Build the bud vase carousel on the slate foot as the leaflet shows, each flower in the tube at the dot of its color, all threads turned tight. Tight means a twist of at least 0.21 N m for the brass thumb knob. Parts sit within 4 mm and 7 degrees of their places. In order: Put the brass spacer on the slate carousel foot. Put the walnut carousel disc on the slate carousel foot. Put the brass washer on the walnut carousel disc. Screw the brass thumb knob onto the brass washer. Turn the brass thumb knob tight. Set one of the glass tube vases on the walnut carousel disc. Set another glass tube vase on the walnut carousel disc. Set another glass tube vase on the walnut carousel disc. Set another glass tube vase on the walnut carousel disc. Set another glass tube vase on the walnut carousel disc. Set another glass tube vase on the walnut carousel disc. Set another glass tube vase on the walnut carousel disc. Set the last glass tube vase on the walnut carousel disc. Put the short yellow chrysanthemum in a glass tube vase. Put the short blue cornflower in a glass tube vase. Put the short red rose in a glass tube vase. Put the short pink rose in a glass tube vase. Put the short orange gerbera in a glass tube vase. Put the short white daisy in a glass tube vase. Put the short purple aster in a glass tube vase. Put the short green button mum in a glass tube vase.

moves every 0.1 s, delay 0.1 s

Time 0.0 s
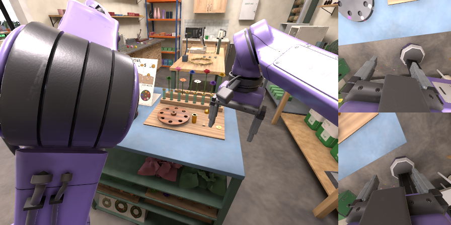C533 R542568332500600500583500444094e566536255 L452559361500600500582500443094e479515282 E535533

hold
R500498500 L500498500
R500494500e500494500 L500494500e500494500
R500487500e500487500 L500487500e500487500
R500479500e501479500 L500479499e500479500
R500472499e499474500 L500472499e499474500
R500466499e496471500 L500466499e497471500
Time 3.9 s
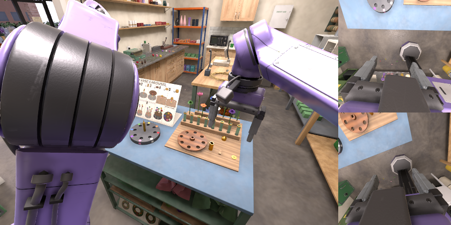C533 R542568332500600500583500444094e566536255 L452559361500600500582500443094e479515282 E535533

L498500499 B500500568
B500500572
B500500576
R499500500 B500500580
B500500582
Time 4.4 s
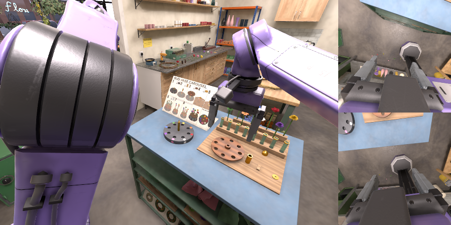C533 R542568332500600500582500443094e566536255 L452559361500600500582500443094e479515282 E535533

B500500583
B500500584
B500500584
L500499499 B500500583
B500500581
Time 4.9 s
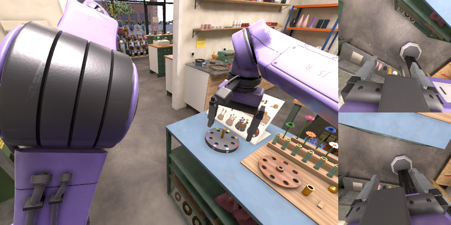C533 R542568332500600500583500443094e566536255 L452559361500600500582500443094e479515282 E535533

B500500579
B500500575
B500500571
B500500566
R501499499 B500500561
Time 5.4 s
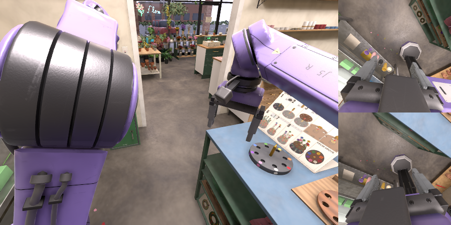C533 R542568332500600500583500443094e566536255 L452559361500600500582500443094e479515282 E535533

B500500555
B500500549
R501500499 B500500542
L502499500 B500500534
R502500499 B500500526
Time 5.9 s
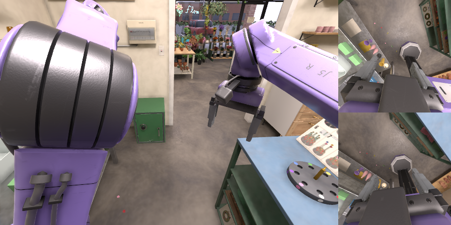C533 R542568332500600500582500443094e566536255 L452559361500600500582500443094e479515282 E535533

B500500519
L502500500 B500500511
L502500500 B501500503
B507500500
B517500499
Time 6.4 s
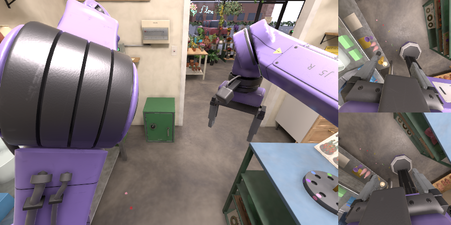C533 R542568332500600500583500443094e566536255 L452559361500600500582500443094e479515283 E535533

B528500500
B538500499
B546500500
B553500500
B559500500
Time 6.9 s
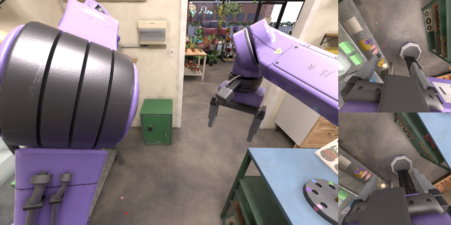C533 R542568332500600501583500443094e566536255 L453559361500600500582500443094e480515283 E535533

B564500500
R501500500 B567500500
B568500500
B568500500
B567500500
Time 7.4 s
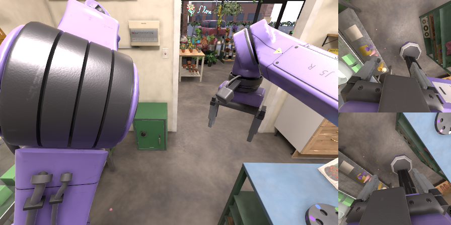C533 R542568332500600500583500443094e566536255 L452559361500600500582500443094e479515282 E535533

B564500500
B559500500
B553500500
B546500500
B537500500
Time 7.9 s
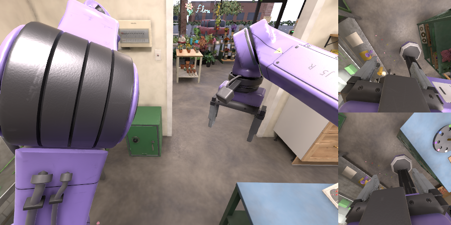C533 R542568332500600500583500443094e566536254 L452559361500600500582500443094e479515282 E535533

B528500500
B518500500
B508500499
B501500493
B499500481
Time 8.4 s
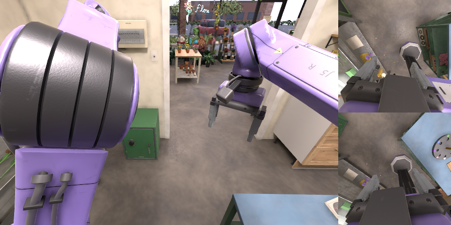C533 R542568332500600500583500444094e566536254 L452559361500600500582500443094e479515282 E535533

R500499498 L500499498 B499500467
B500500453
R505501501 L505500501 B500500442
L505500501 B500500434
R502500498 B500500429
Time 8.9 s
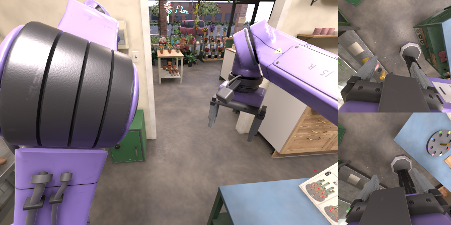C533 R542568332500600500582500443094e567536254 L453559361500600500582500443094e480515282 E535533

B500500426
B500500426
B500500430
B500500436
B500500445
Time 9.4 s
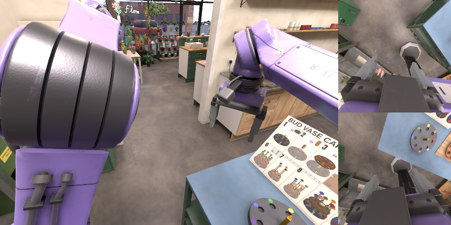C533 R542568332500600500583500444094e567536255 L453559361500600500582500443094e479515283 E535533

B500500456
R498499500 L498500499 B500500469
L497500499 B500500483
R497500501 L496500500
hold
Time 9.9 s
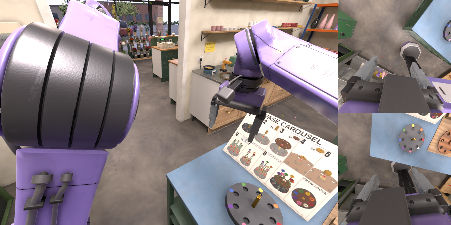C533 R542568332500600500583500444094e566536255 L453559361500600500582500443094e479515283 E535533

hold
hold
hold
hold
E492502
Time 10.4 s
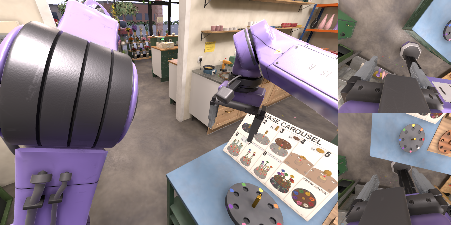C533 R542568332500600500582500443094e566536255 L452559361500600500582500443094e479515282 E535533

E470509
E438518
E404528
E378536
E363540
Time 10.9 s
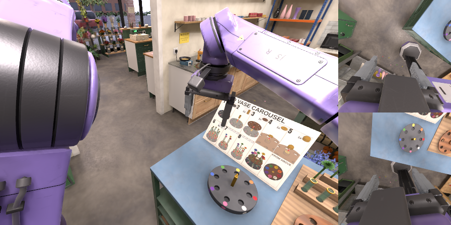C537 R520567339500600500593500462094e560535269 L426557349500600500592500462094e469514277 E523536

E363540
E377536
E404528
E440518
hold
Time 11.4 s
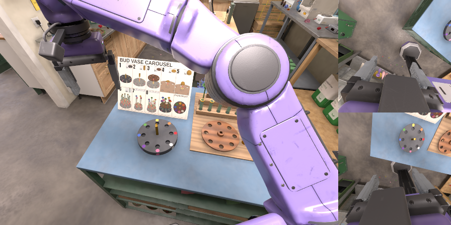C548 R447563329500600500596500529094e522531300 L368554278500600500596500529094e446510249 E483548

hold
hold
hold
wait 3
R501501503502501500500
R502502513509503500500
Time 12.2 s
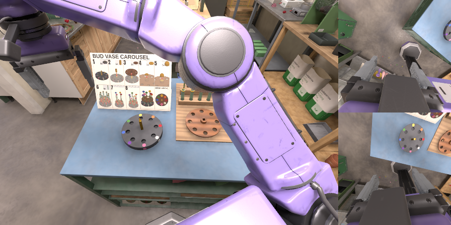C550 R437563324500600500592500539094e515531302 L364553264500600500592500538094e445510244 E477550

R505503528519506499500
R507502545530508500500
R510498560540510502500e518483496
R511491571548509505500e523480495
R510483574553506509500e527477493
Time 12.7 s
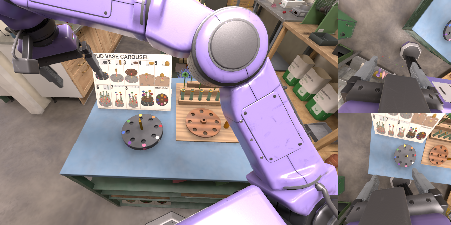C550 R439563338501594533595489528094e518528302 L364553264500600500592500538094e445510244 E477550

R507476570553501512500e530476492
R503474558549494515500e532476490
R500477543542487515500e533477489
R498485526534482514500e533480489
R497494513524480512500e530483490
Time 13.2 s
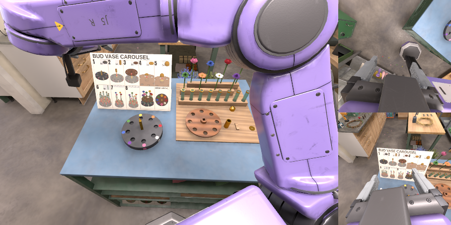C550 R441555362486553583597490523094e529519299 L364553264500600500592500538094e445510244 E477550

R498502502516481509500e526486491
R499506497509484507500e520489493
R499507495504489504500e514493495
hold
hold
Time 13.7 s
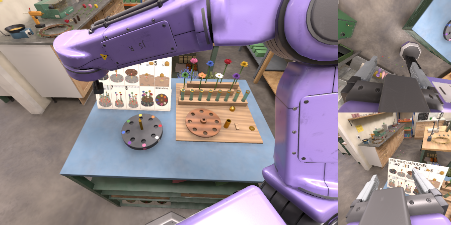C550 R440556363462535586590494542094e539514296 L364553264500600500592500538094e444510244 E477550

R500501500500499500500
hold
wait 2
R500499500
R498498500500498502500
R494497500499496505500
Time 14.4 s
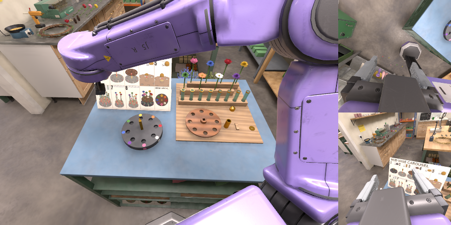C550 R440556363461534585590494544094e540514296 L364553264500600500592500538094e445510244 E477550

R490495501498493509500
R486493501497489513500
R483490501496485517500e518509519
R481488499494481520500e523512523
R481486496492478523500e528516527
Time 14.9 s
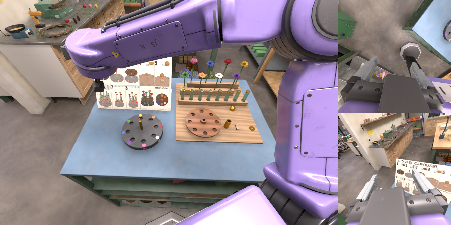C550 R436554363448531580585507553094e543516300 L364553264500600500592500538094e445510244 E477550

R484485493489475524500e533521531
R490486491487473525500e538527533
R498488488484470524500e542532533
R509494487482469521500e546537533
R521502485481468517500e550542530
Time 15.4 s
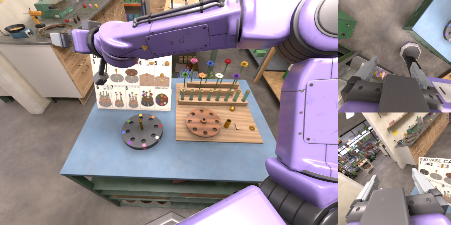C550 R430549361418519554557539573094e556523311 L364553264500600500592500538094e445510244 E477550

R534513485480468511500
R547528487479470504500e555551521
R559543490479473496500e556553514
R571558494479477488500e556555507
R582574499479483480500e556554499
